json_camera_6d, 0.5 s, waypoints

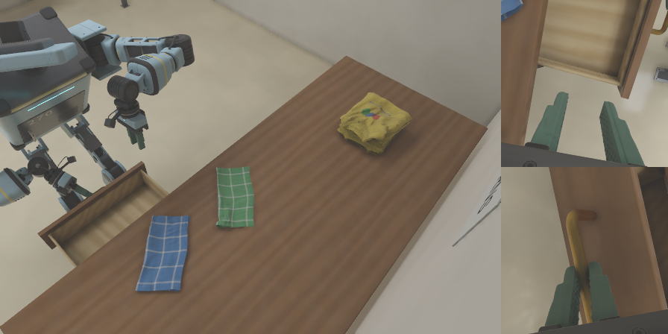R -614 112 1406, 80 53 28, 44 -20 -87, 12. L -386 -82 1248, 0 75 66, -75 -44 50, 35. Base. Camera 1903, 4 -61 -79
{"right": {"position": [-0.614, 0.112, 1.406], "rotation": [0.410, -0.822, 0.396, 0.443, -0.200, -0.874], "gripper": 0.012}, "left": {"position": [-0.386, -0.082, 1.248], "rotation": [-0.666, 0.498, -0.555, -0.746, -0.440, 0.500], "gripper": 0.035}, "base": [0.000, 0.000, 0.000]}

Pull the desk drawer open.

{"right": {"position": [-0.629, 0.099, 1.415], "rotation": [0.407, -0.831, 0.380, 0.444, -0.184, -0.877], "gripper": 0.000}, "left": {"position": [-0.386, -0.083, 1.248], "rotation": [-0.666, 0.498, -0.555, -0.746, -0.440, 0.501], "gripper": 0.035}, "base": [0.000, 0.000, 0.000]}
